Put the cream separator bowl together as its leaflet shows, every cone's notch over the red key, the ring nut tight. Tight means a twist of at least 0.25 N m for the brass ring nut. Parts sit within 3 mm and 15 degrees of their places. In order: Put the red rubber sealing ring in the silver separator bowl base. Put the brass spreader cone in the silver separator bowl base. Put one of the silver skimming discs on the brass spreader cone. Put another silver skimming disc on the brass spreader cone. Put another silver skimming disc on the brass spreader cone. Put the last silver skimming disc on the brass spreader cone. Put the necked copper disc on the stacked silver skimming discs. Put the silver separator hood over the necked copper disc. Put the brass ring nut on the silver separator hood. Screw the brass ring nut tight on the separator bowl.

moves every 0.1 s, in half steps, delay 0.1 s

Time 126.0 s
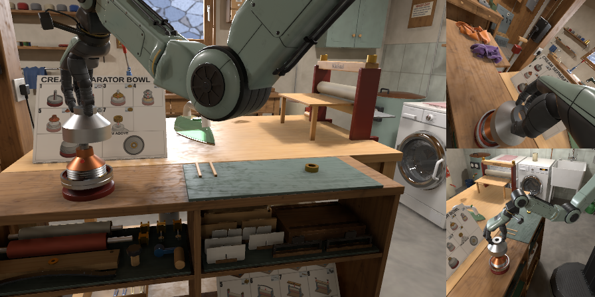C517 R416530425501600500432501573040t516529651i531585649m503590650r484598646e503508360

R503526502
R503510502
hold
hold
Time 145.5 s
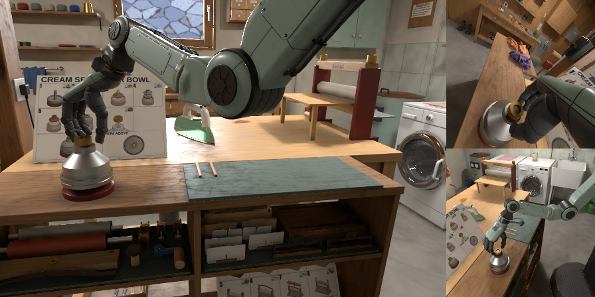C517 R419547430500600500404501528042t520526649i527589650m505586650r484587645e509508367

R456498492i500496499m500501500
R456500460i500499500
R473500440i500501500
R491500429t506507500
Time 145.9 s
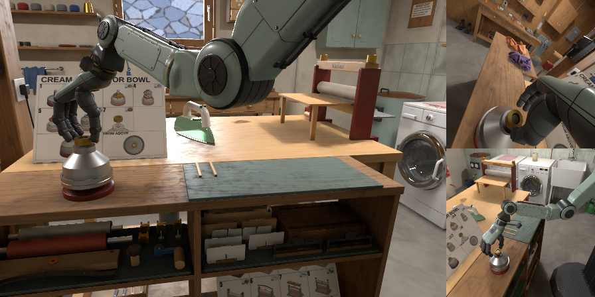C517 R413548426501600500404501528049t514518649i527586650m505586650r484588645e506506367

R504498435t506510499
R519502465t501503500
R529502498
R529502526t499499500
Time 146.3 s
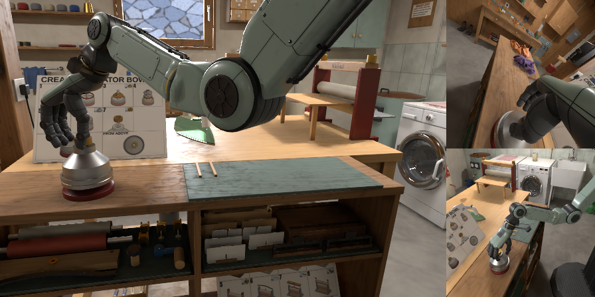C517 R414547415500600501404500528041t520526649i527587650m505587650r484588645e508512359

R520502544r500497500
R517502550r500494500
R520500553r500495500
R516500551m500494499r500499500
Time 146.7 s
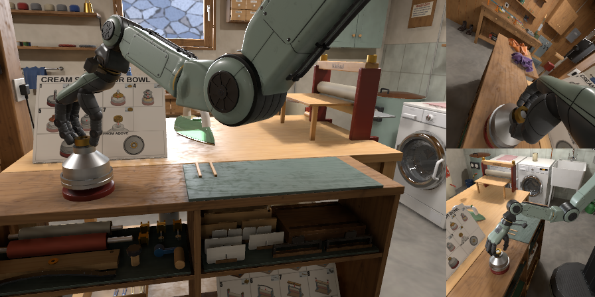C517 R418548425500600500404500528045t520526648i528590650m505590650r484587646e510510364

R513500549m500495499r500501500
R508500530i499494500m500499500
R503498511i499496500
Ri500499500m500501500
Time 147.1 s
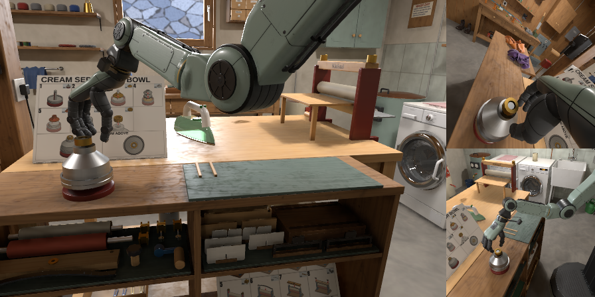C517 R420548432500600499404501528041t520526648i527586650m505586650r484587646e509508368

hold
Ri500501500
hold
R486500496
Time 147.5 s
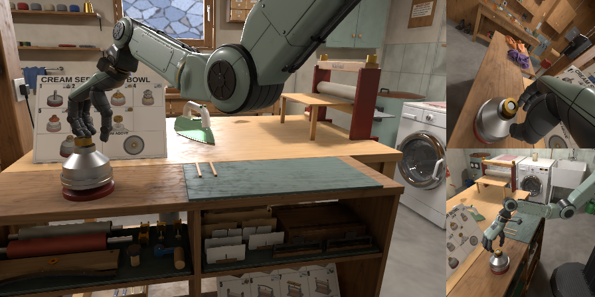C517 R420547432500600500404500528041t520526648i527586650m505586650r484587646e509508368

R460500488
R453498470
R465498449
R484500433
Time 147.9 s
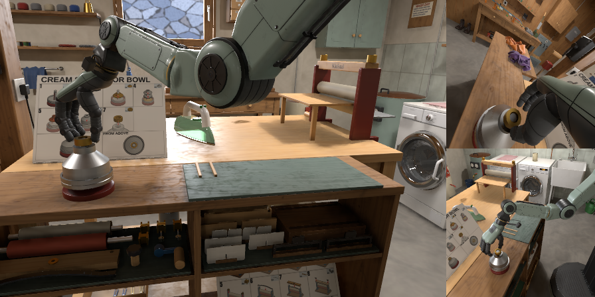C517 R413547428501600500404501528049t514519649i527586650m505586650r484587646e506505367

R500500430t507511500
R513500450
R526502480t501502500
R530500513t499499500
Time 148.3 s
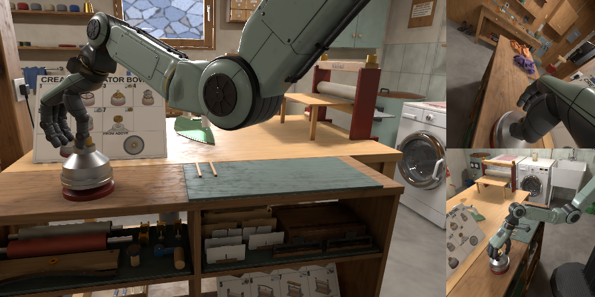C517 R413547415500600501404500528040t520527649i527586650m505586650r484587646e508512359

R523502537
R518502548r500495499
R518502552r500494499
R518500552m500494499
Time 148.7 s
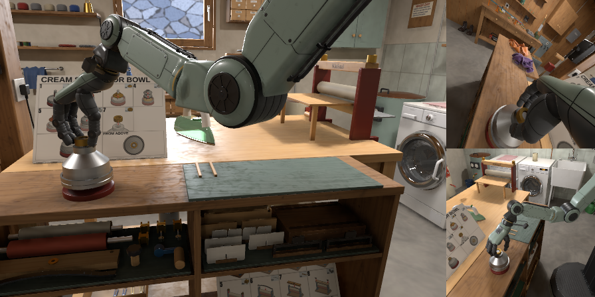C517 R418548423500600500404500528045t520526649i527588650m505592651r484587645e510511363

R515500553m500493499r500499500
R496500537i500494499m500498500r500501500
R467500508i500494499m500501500
R454498475i500499500
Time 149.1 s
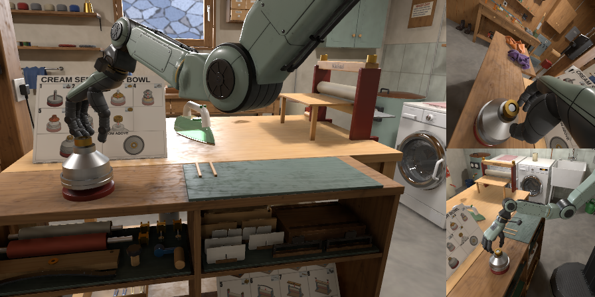C517 R418548431500600499404500528041t519526649i527586650m505585650r484587645e509507368

R464498446
R481500430t503503500
R497500431t507509500
R513500450t503506500
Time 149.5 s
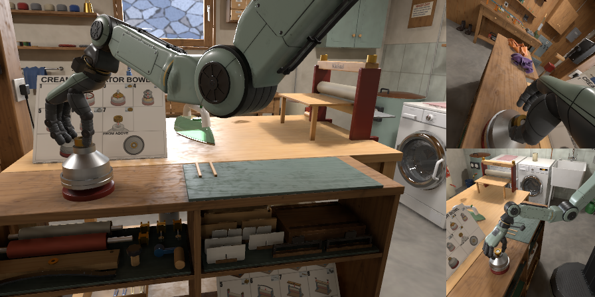C517 R412547420500600500404500528044t518523649i527586650m505587650r484588645e506508363

R527502481t501502500
R529500515t499500500
R523500537
R518502548r500495499
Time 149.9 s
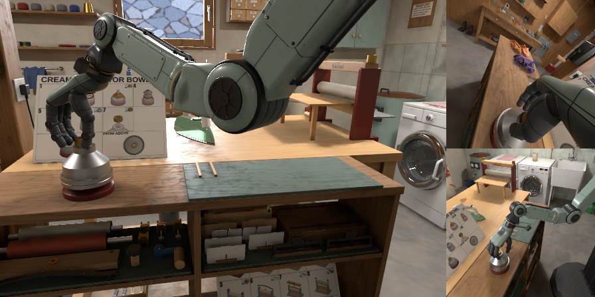C517 R416547417500600500404500528041t520526649i527586650m505587650r484592646e510513359

R519502551r500494499
R518502552m499494499r500498500
R513500552m500493499
R496500537m500497500r500501500
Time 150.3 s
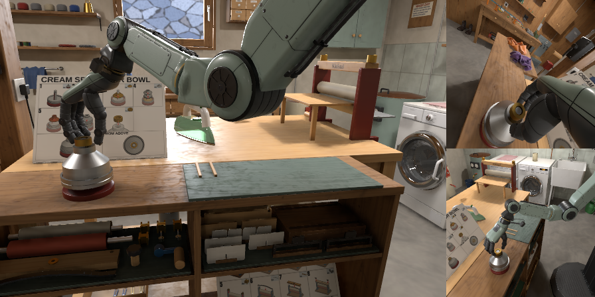C517 R419548429500600500404500528043t519526649i528591651m505586650r484587645e509509366

R469500509i499494499m500501500
R454498475i500499500m500501500
R463498448m500501500
R482500431t503503500
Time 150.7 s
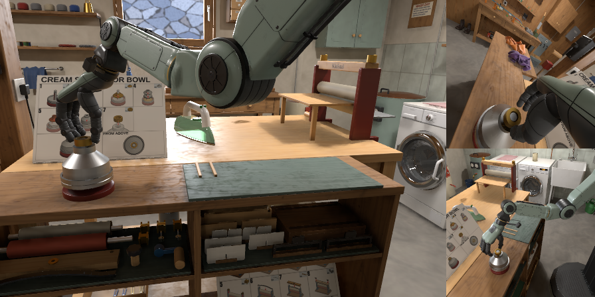C517 R413548428501600500404501528047t514520649i527586650m505586650r484587645e506506367

R497500431t507509499
R512500449t504507499
R526500480t501501500
R529500515
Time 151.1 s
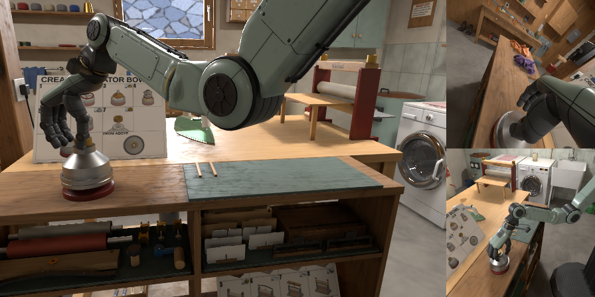C517 R414548415500600501404500528040t520527648i527586650m505587650r484588645e509513359

R523502537t499499500
R520502549r499495500
R519502551r500494500
R518500552m500494499
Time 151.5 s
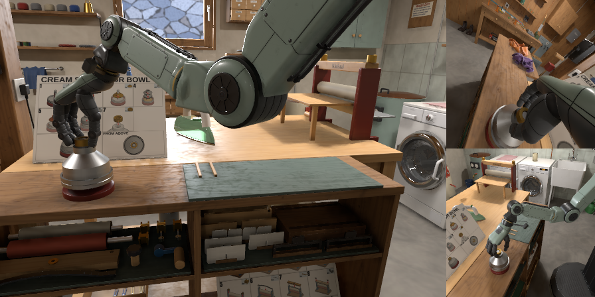C517 R417548422500600500404500528044t520526648i527587650m505592651r484588645e510512362

R515500553m500493498r500500499
R496500537m500498499r500501500
R467500508i499494499
R454500475i500498499
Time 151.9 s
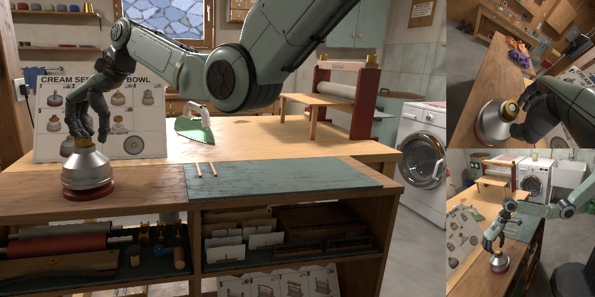C517 R416548431500600499404501528041t520526648i527586650m505586649r484587645e507506368

R463500448i500500499m500501501
R482500431t503503500i500501500
R497498431t507509500
R512500449t503506500
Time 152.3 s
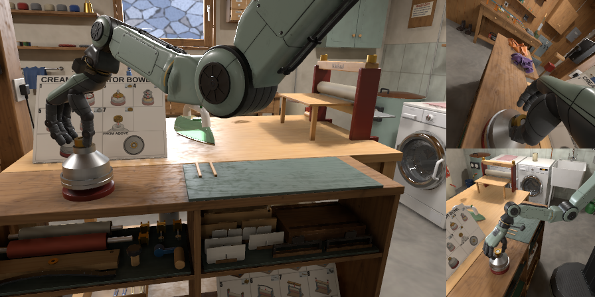C517 R412548418500600500404500528043t519524649i527586650m505587650r484587646e507510361

R526502480t500502500
R529502515t499500500
R523500537
R520502549
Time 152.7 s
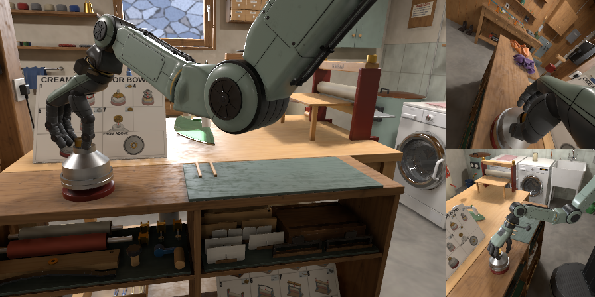C517 R416548417500600500404500528041t520526649i527586650m505587650r484592646e510513359

R519502551m500498499r500494499
R518500552m499494498r500498499
R513500552m500493498
R496500537m500498500r500501500
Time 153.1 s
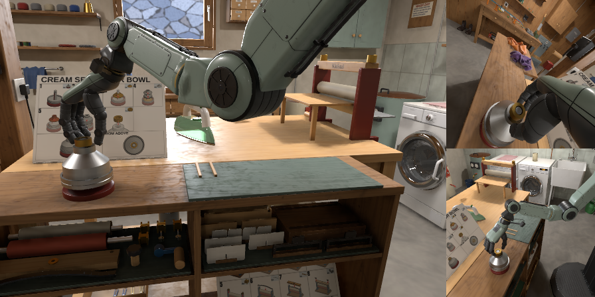C517 R419548428500600500404500528044t520526649i528592650m505587650r484586645e510510365

R467500508i500494500
R454500475i500498500m500501500
R463500448i500501500m500501500
R482498431i500501500
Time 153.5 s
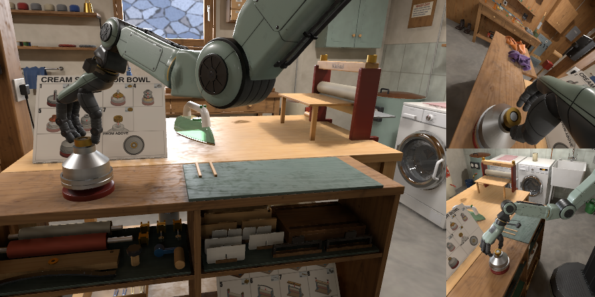C517 R413548428501600500404501528047t514520649i527585650m505586650r484587645e506506367

R498498429t507509500
R512500449t504507499
R526502480t501501500
R529502515
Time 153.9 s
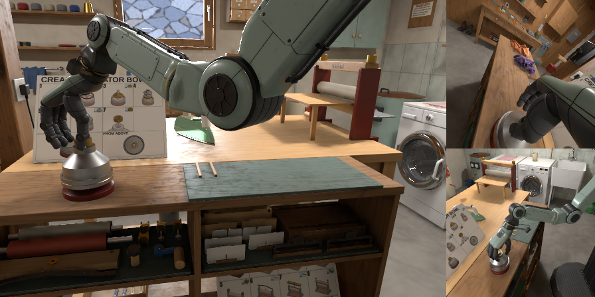C517 R413548415500600501404500528041t521527648i527587650m505587650r484587645e508512359

R523502537t499499500
R518502548r499495500
R519502551r499494500
R518500552m499494499r500498500
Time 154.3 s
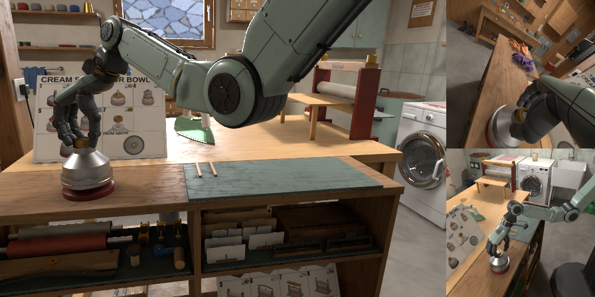C517 R417548422500600500404500528044t520526649i527587650m506592651r484588646e510512362

R513500552m500493499
R511500541i499494499m500498499r500501500
Rr500501500
Rm500501500
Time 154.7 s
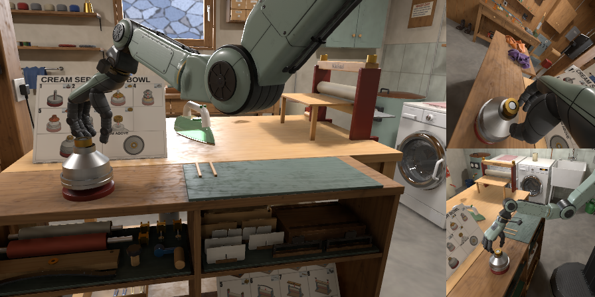C517 R420548432500600500404500528041t520526648i527586650m505586649r484587646e510508368

R498500499
Ri500501500
hold
R488500497
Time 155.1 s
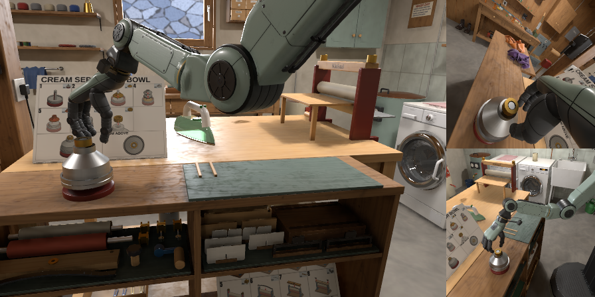C517 R420548431500600500404500528041t520526648i527586650m505586649r484587646e509508368

R463498488
R453498470
R463498448
R482500431
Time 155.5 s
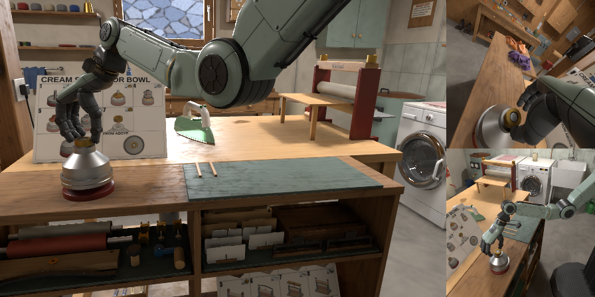C517 R413548428501600500404501528048t514519649i527587650m505586650r484587646e506506367

R497500431t507510500
R514500453
R527500481t500501500
R530500513
